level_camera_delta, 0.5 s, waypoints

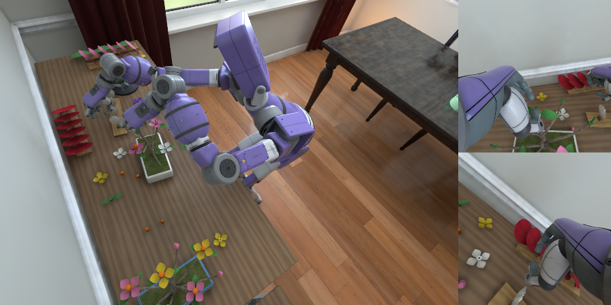R -448 766 661, -4 100 -4, -76 -5 -65, 9, tips 17 30 106, 17 65 108, 6 43 74, -10 40 66. L -260 645 539, -28 90 33, 72 -3 70, 9, tips 17 -30 106, 18 -64 108, 6 -43 74, -10 -41 66. Base. Camera 923, 9 83 56, 99 -11 0

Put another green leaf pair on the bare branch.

R500500500500500500499t500500500i500500500m500500500r500500499 L547466321477525482499t500500500i500500500m500500500r500500500
